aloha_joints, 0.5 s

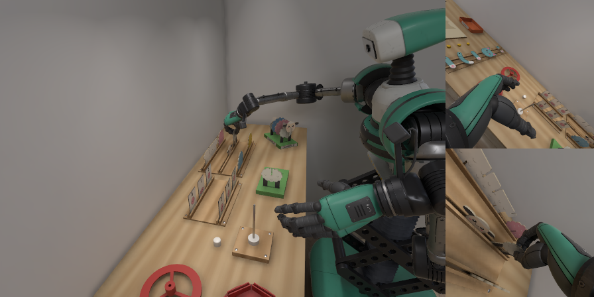R joints 87 33 -76 86 32 -93 41, 643 -216 81, -7 -50 -86, 100 -8 -4, 0, tips 16 41 123, 21 55 122, 5 55 120, -10 40 66, -21 39 60. L joints 5 27 69 132 76 -98 61, 366 444 237, 57 -69 -45, -69 -70 20, 96, tips 15 12 123, 21 -106 124, 4 -106 125, -13 -107 122, -28 -104 102. Torso joints 178. Base. Camera 414 872 561, 23 -86 -45, -97 -24 -4
[0.088, 0.477, 1.212, 2.306, 1.328, -1.713, 1.071, 1.00, 0.015, 0.012, 0.123, 0.021, -0.106, 0.124, 0.004, -0.106, 0.125, -0.013, -0.107, 0.122, -0.028, -0.104, 0.102, 1.520, 0.581, -1.333, 1.497, 0.565, -1.627, 0.714, 0.00, 0.016, 0.041, 0.123, 0.021, 0.055, 0.122, 0.005, 0.055, 0.120, -0.010, 0.040, 0.066, -0.021, 0.039, 0.060, 0.178, 0.000, 0.000, 0.000]

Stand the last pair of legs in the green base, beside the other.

[0.085, 0.472, 1.208, 2.306, 1.324, -1.710, 1.066, 1.00, 0.015, 0.012, 0.123, 0.021, -0.106, 0.124, 0.004, -0.106, 0.125, -0.013, -0.107, 0.122, -0.028, -0.104, 0.102, 1.607, 0.658, -1.285, 1.601, 0.685, -1.601, 0.546, 0.00, 0.016, 0.047, 0.121, 0.021, 0.052, 0.121, 0.005, 0.051, 0.118, -0.010, 0.040, 0.066, -0.021, 0.039, 0.060, 0.180, 0.000, 0.000, 0.000]
